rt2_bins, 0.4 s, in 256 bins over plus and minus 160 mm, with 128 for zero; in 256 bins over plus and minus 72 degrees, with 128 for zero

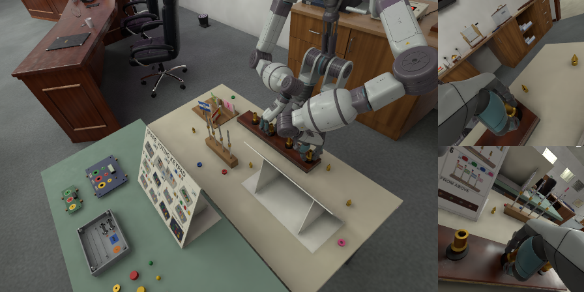R 481 115 59, 0 -1 -100, 96 -28 1, 21, tips 22 35 153, 34 76 155, 9 77 155. L 476 363 59, 1 0 -100, 92 -39 1, 22, tips 23 -34 154, 34 -77 155, 9 -76 155. Base. Camera 1160 815 1017, -31 -61 -73, -80 58 -14

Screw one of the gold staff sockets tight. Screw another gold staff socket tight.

0 128 128 128 127 128 188 167 128 120 128 128 137 128 128 138 127 128 128 128 128 128 185 168 127 135 128 128 119 127 128 117 127 128 128 128
